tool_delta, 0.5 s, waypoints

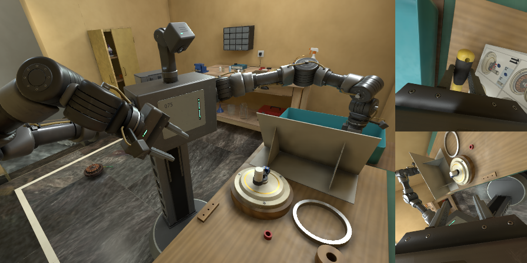R -73 259 405, 59 71 39, -59 71 -40, 56. L 648 533 726, 0 100 0, -65 0 -76, 33. Base. Camera 634, -3 48 88, 100 7 0

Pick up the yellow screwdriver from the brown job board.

R500500500 L460541354500500500468 B500500500
